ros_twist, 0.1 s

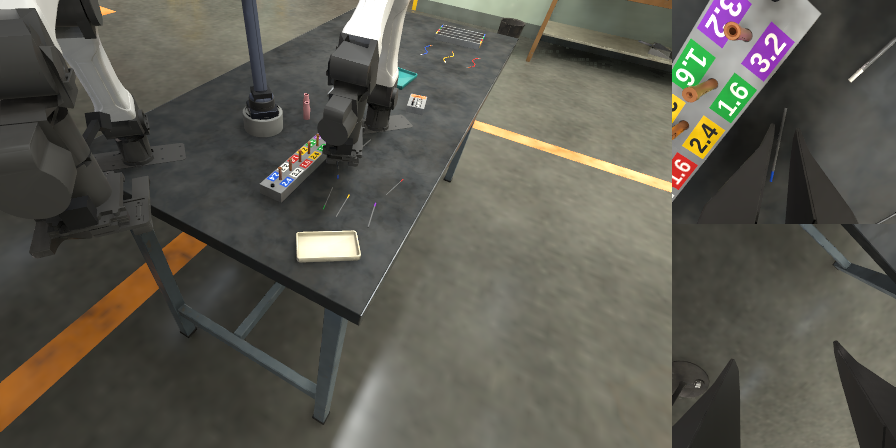R 398 -293 921, 2 5 -100, -2 100 5, 75. L 198 136 829, -15 1 -99, 37 93 -5, 16. Camera 832 -151 1317, -63 29 -72, 35 93 8

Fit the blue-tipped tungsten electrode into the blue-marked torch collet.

right_twist: {linear: {x: 0.000, y: 0.000, z: 0.000}, angular: {x: 0.00, y: 0.00, z: 0.00}}
right_gripper: {position: 0.075}
left_twist: {linear: {x: 0.011, y: -0.005, z: -0.024}, angular: {x: 0.00, y: 0.00, z: 0.00}}
left_gripper: {position: 0.016}
